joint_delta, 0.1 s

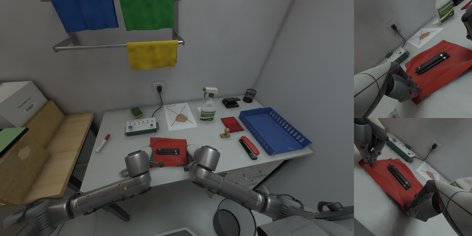R joints 8 32 -47 130 -1 -85 52, 466 -156 765, -1 0 -100, 99 11 -1, 0, tips 17 43 135, 25 53 135, 8 50 135, -11 52 132. L joints 31 31 -69 121 3 -89 76, 500 52 767, 0 0 -100, -100 10 0, 0, tips 18 -48 134, 25 -54 136, 6 -50 135, -12 -52 132. Torso joints 708. Base. Head -11 43. Camera 135 -17 1412, 72 -15 -68, -20 -98 0

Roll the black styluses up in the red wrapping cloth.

R489508502510498503499500t504533484i495482492m498492495r500500500 L493493493510488486504500t503470485i495519491m500507496r500499500 B500500500
